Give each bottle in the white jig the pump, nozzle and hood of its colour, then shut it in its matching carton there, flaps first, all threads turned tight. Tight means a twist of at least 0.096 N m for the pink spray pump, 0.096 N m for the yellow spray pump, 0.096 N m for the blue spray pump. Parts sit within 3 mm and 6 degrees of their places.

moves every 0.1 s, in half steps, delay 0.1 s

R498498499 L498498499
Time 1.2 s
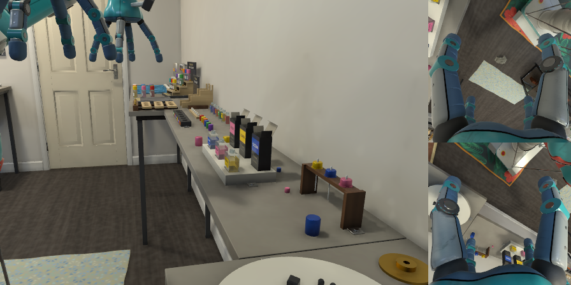C515 R450503357500600500495500600126t500427623i572500623m500572623r428500623e463465287 L451507447500600500505500400126t500573623i573500623m500427623r427500623e394466490

B500500502
B500500509
B500500519
B500500529
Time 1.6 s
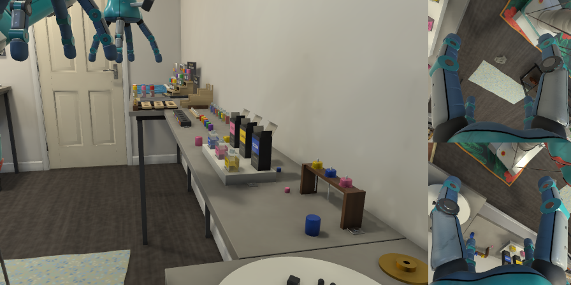C515 R450503357500600500494500600126t500427623i572500623m500572623r428500623e463465287 L450507447500600500507500400126t500573623i573500623m500427623r427500623e393466490

R496496502 L493496503 B500501537
B500502544
R500498503 B500504552
B500505560
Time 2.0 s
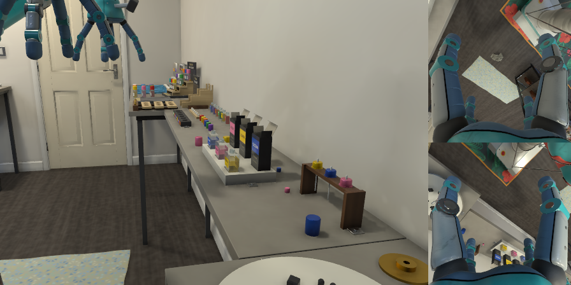C515 R448503364500600500483500598126t500427623i572500623m500572623r428500623e469465295 L438507454500600500518500402126t500573623i573500623m500427623r427500623e379466490

B501506565
L497498500 B501508569
B500510573
B500512576
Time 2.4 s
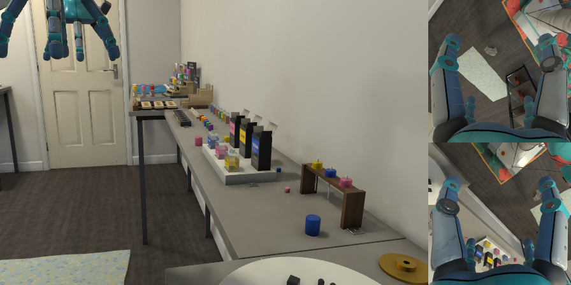C515 R445503376500600500464500593126t500427623i572500623m500572623r428500623e478465312 L417507462500600500537500407126t500573623i573500623m500427623r427500623e353466486

B500515578
L499498502 B500517579
B501519581
R498498499 B502522583
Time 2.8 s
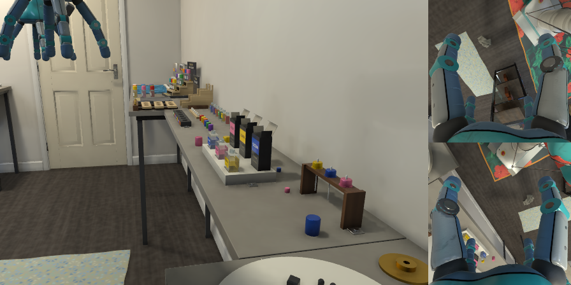C515 R438503389500600500443500582126t500427623i572500623m500572623r428500623e485465333 L391507466500600500557500418126t500573623i573500623m500427623r427500623e323467474

B504524578
B504527573
B505528566
B505530557
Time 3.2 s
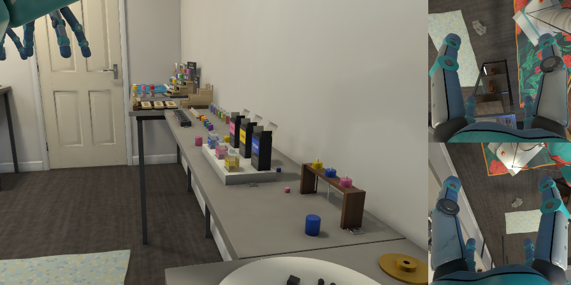C515 R427503401500600500424500565126t500427623i572500623m500572623r428500623e487465360 L362507464500600501576500435126t500573623i573500623m500427623r427500623e294467454

R500498500 B505532552
L502498501 B504534544
B503536536
B502537531
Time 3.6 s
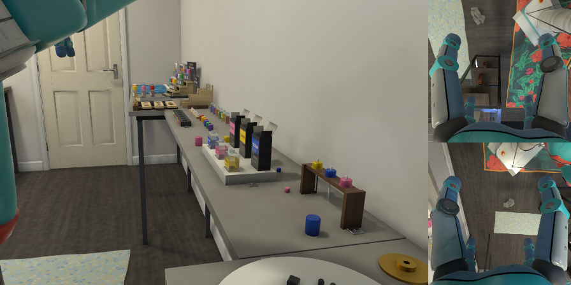C515 R418503409500600500414500551126t500427623i572500623m500572623r428500623e484465380 L344507459500600501586500450126t500573623i573500623m500427623r427500623e278467436

B502538528
R500498500 B501540521
B501541510
L503498500 B500541505
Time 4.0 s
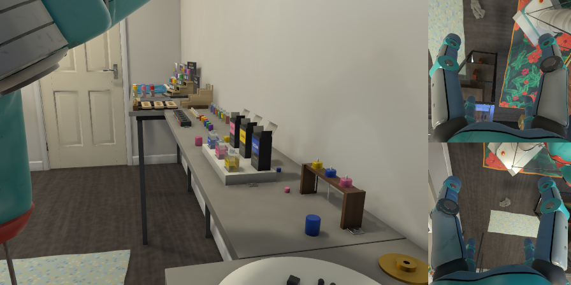C515 R414503412500600500410500543126t500427623i572500623m500572623r428500623e482465390 L336507457500600500590500457126t500573623i573500623m500427623r427500623e271467427

B500541498
B501542491
B503542482
L502498501 B504541470
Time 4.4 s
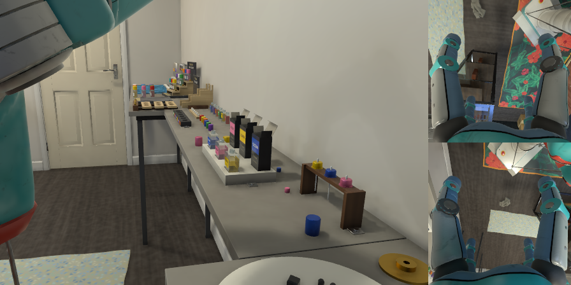C515 R414503413500600500410500543126t500427623i572500623m500572623r428500623e482465391 L335507457500600501591500458126t500573623i573500623m500427623r427500623e271466426

B505541455
R502498497 L503496500 B507540443
B508539436
B509538422
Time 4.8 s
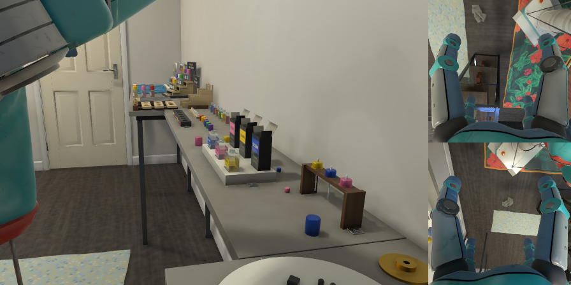C515 R420503413500600500413500549126t500427623i572500623m500572623r428500623e485465388 L344507463500600501588500452126t500573623i573500623m500427623r427500623e276466435

B510536414
L503498500 B512534409
R500498500 B513532402
B514530396
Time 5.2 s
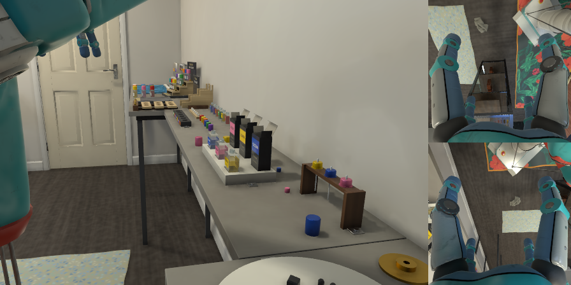C515 R431503411500600500422500563126t500427623i572500623m500572623r428500623e491465376 L365507472500600501578500438126t500573623i573500623m500427623r427500623e292466456

B515527392
L501498498500502500500 B517525390
R500498500500502500500 B518522388
B518520386
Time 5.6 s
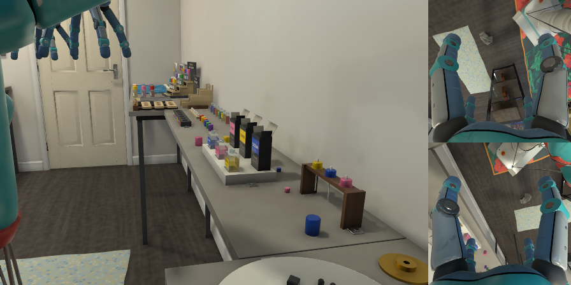C515 R446503405500600500438500579126t500427623i572500623m500572623r428500623e496465358 L395507480500600500561500421126t500573623i573500623m500427623r427500623e320466479

R501498498 B518517385
B519514389
B520511393
B521508396
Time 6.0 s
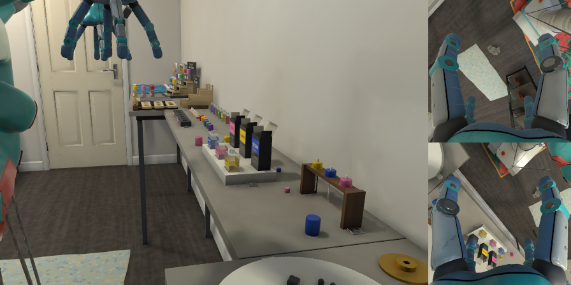C515 R460503395500600500461500592126t500427623i572500623m500572623r428500623e497465336 L430507480500600500539500408126t500573623i573500623m500427623r427500623e357466499

B521506398
B520504404
B519501412
L498498499 B517499421
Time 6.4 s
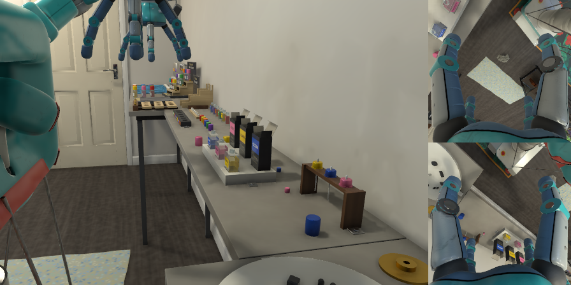C515 R472503382500600500486500599126t500427623i572500623m500572623r428500623e493465316 L464507472500600500515500401126t500573623i573500623m500427623r427500623e398466508

B516497431
B514495441
R500498500500498500500 B513493451
L497498500 B511491460
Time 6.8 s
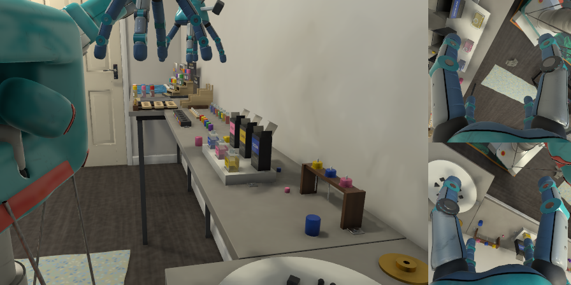C515 R479503370500600500506500600126t500427623i572500623m500572623r428500623e486465300 L490507459500600500495500400126t500573623i573500623m500427623r427500623e434466508

L497498500500498500500 B509489471
B507488480
B505487486
R493496503 L492496504 B503486490
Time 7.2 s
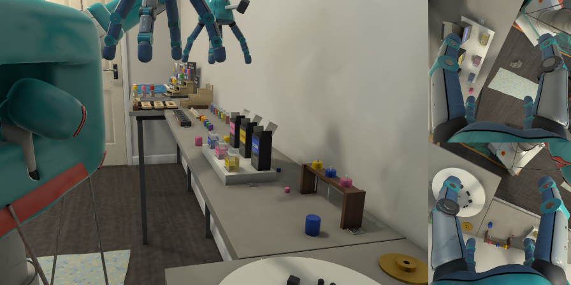C515 R483503364500600500514500599126t500427623i572500623m500572623r428500623e482465293 L502507452500600500486500401126t500573623i573500623m500427623r427500623e453466505

R493496503
hold
hold
L503498500
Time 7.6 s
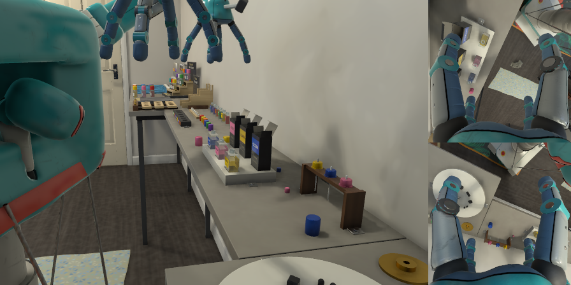C515 R482503364500600500515500599126t500427623i572500623m500572623r428500623e482465293 L501507452500600500486500401126t500573623i573500623m500427623r427500623e454466505

hold
hold
hold
hold
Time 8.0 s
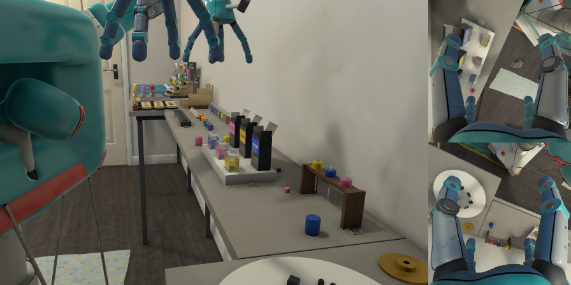C515 R482503363500600500515500599126t500427623i572500623m500572623r428500623e481465292 L502507451500600500485500401126t500573623i573500623m500427623r427500623e455466505

hold
hold
R495498484 L507504493500502500500t500496500i496500500m500504500r504500500 B500500500
R494498464 L522512484500504500500t500488500i488500500m500512500r512500500
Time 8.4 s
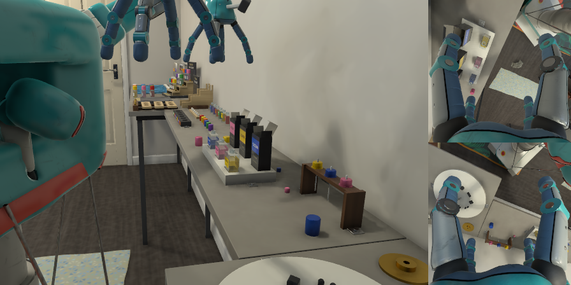C515 R482503363500600500515500599126t500427623i572500623m500572623r428500623e481465292 L502507451500600500485500401126t500573623i573500623m500427623r427500623e455466505

R490496436 L532520473500506500500t500488500i488500500m500512500r512500500
R488498417 L541526468500508500500t500490500i489500500m500511500r511500500
R491500407e464490407 L550532465500508500500t500494500i489500500m500511500r511500500
R488498405e453486404 L553534461500510500500t500495500i489500500m500511500r511500500
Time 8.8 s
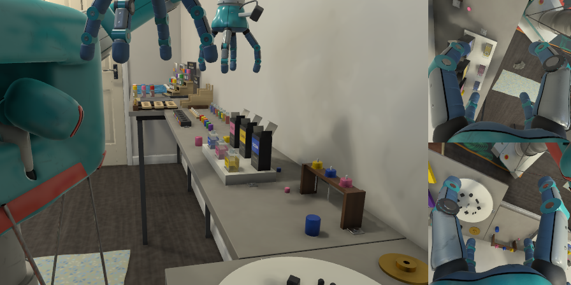C515 R480503348500600501516499599126t500427623i572500623m500572623r428500623e478467280 L510512445500600500479500402104t500559623i558500624m500442624r442500623e462464501

R484496407 L552534459500510497500t500495500i489500500m500511500r511500500
R486498413 L555534458500510497500t500494500i489500500m500511500r511500500
R492498435 L557536459500510500500t500493500i489500500m500511500r511500500
R494498461 L555536458500510500500t500492500i488500500m500512500r512500500
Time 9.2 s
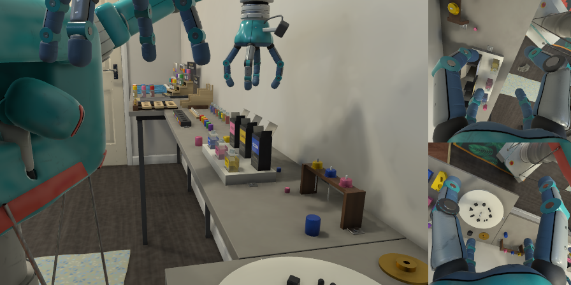C515 R479503329500600501516499599126t500427623i572500623m500572623r428500623e469467260 L522521437500600500472500404084t500552624i545500624m500455624r455500624e474463493

R495498484 L554534460498510499500t500491500i488500500m500512500r512500500e550504452
R496496495 L554534460500510497500t500491500i490500500m500510500r510500500
L555534458501512498500t500489500
L555534458500512500500t500488500
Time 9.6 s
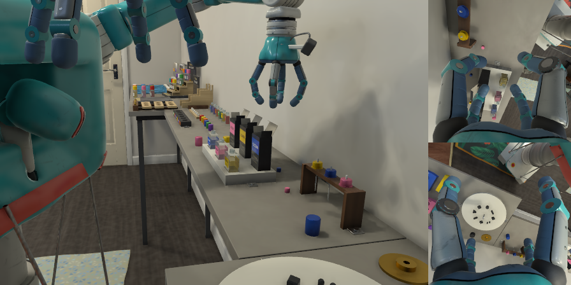C515 R478503325500600501516499599126t500427623i572500623m500572623r428500623e466468256 L534529428500600500465500406060t500541624i532500624m500468624r468500624e485465483

L555534458498510499500t500494498i490500497m500510497r510500497
L555534458498510499500t500483494i474500489m500526489r526500489
L554534455498512499500t500495498i494500498m500506498r506500498
L554534455501512498500t500501502i509500503m500491503r491500503
